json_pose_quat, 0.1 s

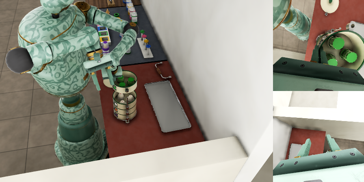R 405 -273 1353, 43 -37 -82, -65 -76 0, 54. L 304 20 1078, -12 21 -97, 86 51 1, 4. Base. Camera 777 -999 2134, -21 67 -71, 95 32 2
{"right": {"position": [0.405, -0.273, 1.353], "rotation": [0.102, 0.896, -0.330, 0.279], "gripper": 0.054}, "left": {"position": [0.304, 0.020, 1.078], "rotation": [0.105, -0.492, -0.862, -0.064], "gripper": 0.004}, "base": [0.000, 0.000, 0.000]}

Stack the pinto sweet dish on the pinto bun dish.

{"left": {"position": [0.303, 0.020, 1.070], "rotation": [0.105, -0.487, -0.864, -0.073], "gripper": 0.000}}
